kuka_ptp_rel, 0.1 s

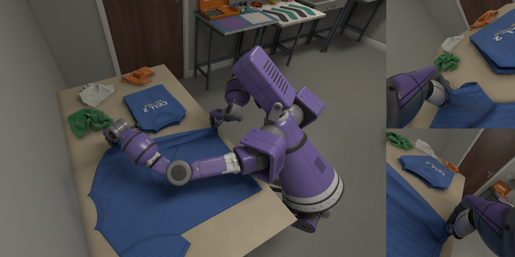R joints 150 0 -92 122 -98 108 -41, 391 71 862, 5 -2 -100, 94 -35 6, 0, tips 14 45 121, 19 59 125, 5 58 124, -12 54 122. L joints 114 57 -48 60 72 -71 -9, 672 473 865, 5 1 -100, -100 7 -5, 0, tips 6 -59 115, 20 -40 119, 2 -64 129, -13 -49 121. Torso joints 224. Base. Camera -39 762 1697, 44 -53 -73, -76 -65 2

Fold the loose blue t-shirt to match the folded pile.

L: PTP_REL {A1 -0.03, A2 0.44, A3 0.11, A4 0.82, A5 0.08, A6 -0.34, A7 0.42}
